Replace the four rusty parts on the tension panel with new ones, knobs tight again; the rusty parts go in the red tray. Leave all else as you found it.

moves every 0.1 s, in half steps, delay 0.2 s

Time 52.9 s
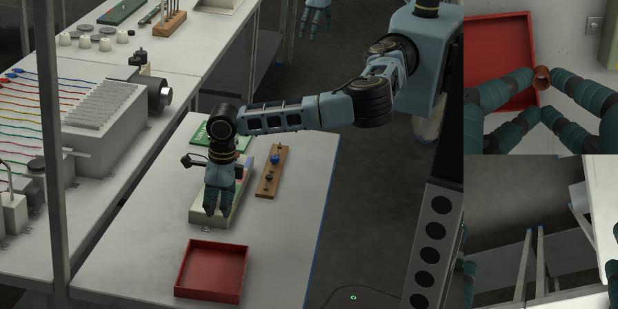C528 R573668786500600500452500412112t519434631i519566631m481566631r481434631e642626817 L502714581501600501522499597010t518513630i519487630m481494631r481506631e575639583

L497554467
L498536487
hold
hold
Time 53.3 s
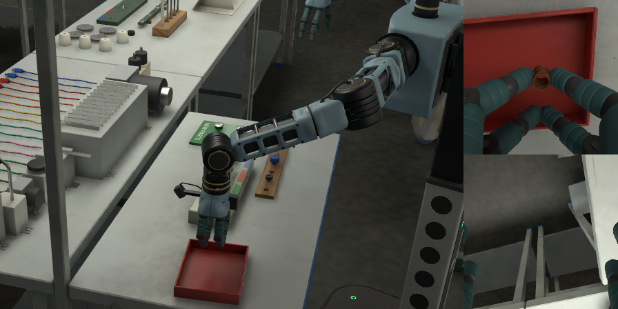C528 R573668786500600500452500412112t519434631i519566631m481566631r481434631e642626817 L500723571500600501522499597010t518513630i519487630m481494631r481506631e570641585

hold
hold
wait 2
L503498503
hold
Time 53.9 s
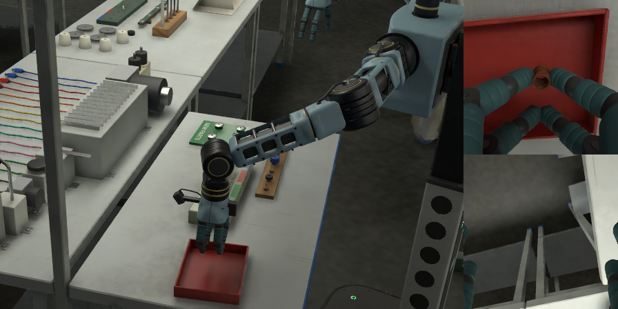C528 R573668786500600500452500412112t519434631i519566631m481566631r481434631e642626817 L500725571500600500522500597010t518513630i519487630m481494631r481506631e570641585

hold
hold
L504518501
L504538501
L504550501
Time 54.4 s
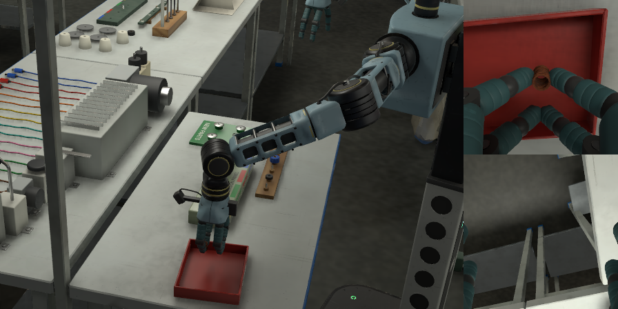C528 R573668786500600500452500412112t519434631i519566631m481566631r481434631e642626817 L500725571500600500522500597010t518513630i519487630m481494631r481506631e569641585

L502548501
L502532501
hold
hold
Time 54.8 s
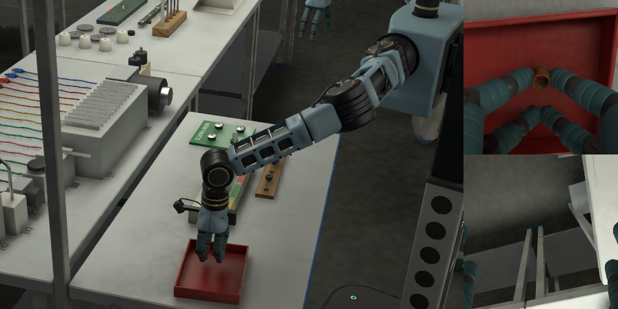C528 R573668786500600500452500412112t519434631i519566631m481566631r481434631e642626817 L500733571500600500522500597010t518513630i519487630m481494631r481506631e566643587

hold
hold
hold
Lt500497499i499505498m500505498r500495498
Lt500499500i500499500m500499500r500499500
